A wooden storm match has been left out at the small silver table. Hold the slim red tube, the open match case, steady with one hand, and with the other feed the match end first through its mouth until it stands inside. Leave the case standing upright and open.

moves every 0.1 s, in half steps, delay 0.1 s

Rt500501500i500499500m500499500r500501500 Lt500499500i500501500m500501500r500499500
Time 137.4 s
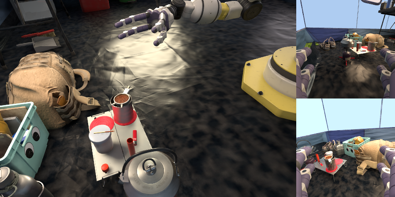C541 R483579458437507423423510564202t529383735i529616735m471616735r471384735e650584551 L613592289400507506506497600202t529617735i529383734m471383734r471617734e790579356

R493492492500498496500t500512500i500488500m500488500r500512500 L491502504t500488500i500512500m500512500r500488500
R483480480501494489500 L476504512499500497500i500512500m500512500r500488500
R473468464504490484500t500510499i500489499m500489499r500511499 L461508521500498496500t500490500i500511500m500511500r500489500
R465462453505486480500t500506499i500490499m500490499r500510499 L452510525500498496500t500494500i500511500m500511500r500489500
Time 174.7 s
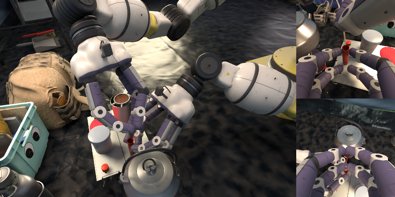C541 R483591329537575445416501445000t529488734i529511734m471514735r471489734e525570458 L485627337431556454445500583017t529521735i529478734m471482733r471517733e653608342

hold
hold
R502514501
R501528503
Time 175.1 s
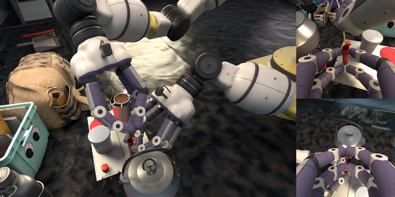C541 R483591329537574444416501445000t529488734i529511734m471514735r471489734e525571458 L485627337431556454445500583016t529520735i529478734m471485732r471513732e653607342

R501538503
R499540502500500500500
R499540502
R499540502
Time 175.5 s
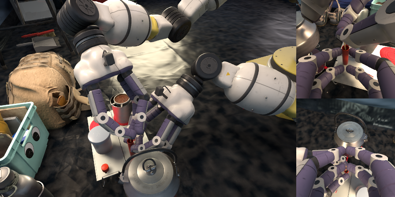C541 R483598329537574445417501445000t529488734i529511734m471514735r471489734e526573459 L485627337431556454445500583016t529520735i529478734m471485732r471513732e653608342

R499534502
R499528502
R500518500
hold
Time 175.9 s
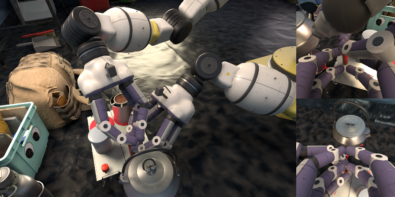C541 R483605330537574445417501445000t529488734i529511734m471514735r471489734e528576460 L485627337431556454445500583016t529520735i529478734m471485732r471513732e653607342

hold
hold
hold
Rt500499500i500500499m500499499r500501499
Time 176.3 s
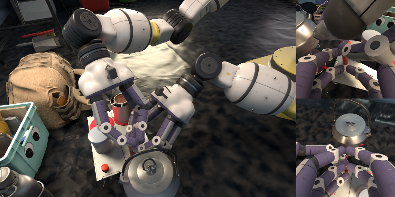C541 R483606330537575445416501445000t529488734i529511734m471514735r471489734e528576460 L485627337431556454445500583016t529520735i529478734m471485732r471513732e653607342

Rt500495500i500505500m500503500r500496500
Rt500492500i500508500m500506500r500492500
Rm500506500r500492500
Rm500504500r500495500
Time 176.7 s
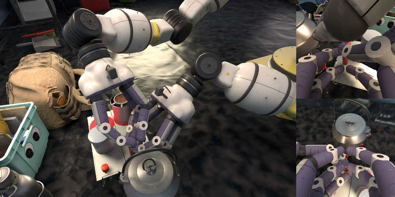C541 R483606330537575445416501445006t529484734i529515734m471516734r471485734e528576460 L485627337431556454445500583016t529520735i529478734m471485732r471513732e653607342

R500498500
R500492500
R500482500 Lt500497499i500506499
R500474500 Lt500499500i500502500
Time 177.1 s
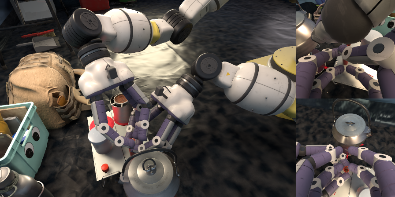C541 R483606330537575445416501445013t529480734i529519734m471520734r471480734e528576460 L485627337431556454445500583016t529520735i529478734m471485732r471513732e653608342

R499468502t500493500i500507500m500506500r500493500 Lt500501500i500499500m500499500r500501500
R496462503t500491500i500509500m500508500r500491500 Lt500503499i500497499m500496500r500504500
R494458508498500499500 L502500501t500505499i500495499m500494500r500506500
R488456519496500498500 L513498509t500508500i500492500m500491501r500511501
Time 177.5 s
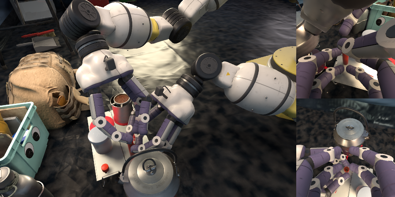C541 R483599330537575444416501445024t529474734i529524734m471524734r471475734e527574460 L485627337431556454445500583019t529522735i529477735m471484732r471514732e653608342

R481460529496500496500r500499500 L529494519t500505501i500496501m500492502r500510502
R477462533494498495500 L542488528t500502500m500494502r500508502e526516506
R475466537494498495500 L552480535i500501500m500496501r500505501e530518508
R475470537494500495500 L560470541e531518513
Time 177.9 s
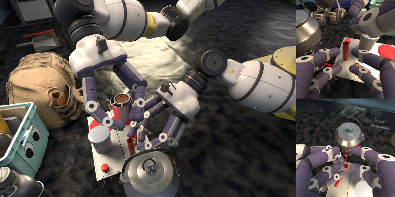C541 R479590335538572442416500445031t529471734i529528734m471528734r471472734e524572463 L490625341431556455445499584032t529528735i529471735m471474734r471525734e657610343

R478474534494500495500 L563462543e528518521
R482476527496498496500 L555460537e521512520
R483482525497498496500 L546466532e515508519
R490488515496500498500 L525480517
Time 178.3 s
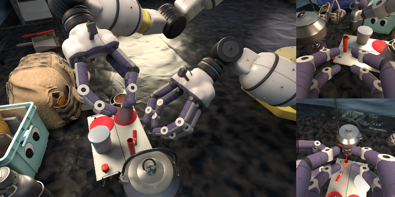C541 R475584342541568439416501445031t529471734i529528734m471528734r471472734e522571467 L503618350430556455446499584031t529528734i529472735m471472734r471528734e664614346

L508494506
L500502500
hold
hold
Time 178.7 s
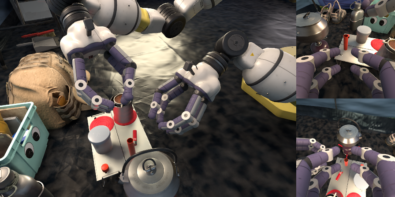C541 R473583344541567438416500445031t529471734i529528734m471528734r471472734e521571468 L507616352431556455445499583031t529528734i529472735m471472734r471528734e665615347

hold
hold
hold
hold
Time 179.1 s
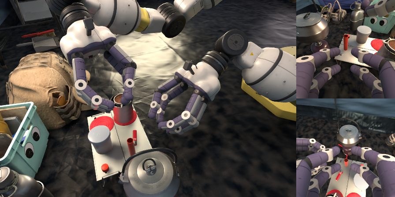C541 R473582344541567438416500445031t529471734i529528734m471528734r471472734e521571468 L507615352431556454445500583031t529528734i529472735m471472734r471528734e664614348

hold
hold
hold
hold
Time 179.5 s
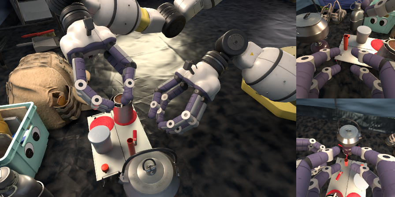C541 R473582344541567438416500445031t529471734i529528734m471528734r471472734e521571468 L507615352431556454445500583031t529528734i529472735m471472734r471528734e664614348

hold
hold
hold
hold
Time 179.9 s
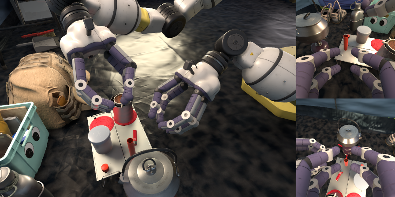C541 R473582344541567438416500445031t529471734i529528734m471528734r471472734e521571468 L507615352431556454445500583031t529528734i529472735m471472734r471528734e664614348

done
